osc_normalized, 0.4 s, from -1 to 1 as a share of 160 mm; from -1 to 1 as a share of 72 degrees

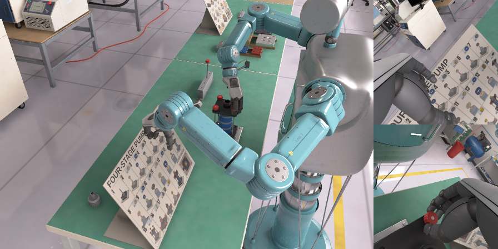R 342 -18 988, 1 -1 -100, -45 89 -1, 16, tips 13 31 124, 25 63 125, 6 62 124. L 506 386 1108, -5 -13 -99, -94 34 0, 44, tips 15 -6 124, 15 -87 125, 6 -44 74. Base. Camera 191 1106 1783, 24 -75 -62, -95 -30 0

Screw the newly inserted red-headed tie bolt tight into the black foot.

[-0.005, -0.003, -0.001, 0.001, 0.001, -0.372, 0.97, 0.010, -0.004, 0.000, 0.000, 0.000, 0.000, 0.000, 0.000, 0.000, 0.000, 0.000, 0.000, 0.000, 0.000, 0.000, 0.08, 0.000, 0.000, 0.000, 0.000, 0.000, 0.000, 0.000, 0.000, 0.000, 0.000, 0.000, 0.000]
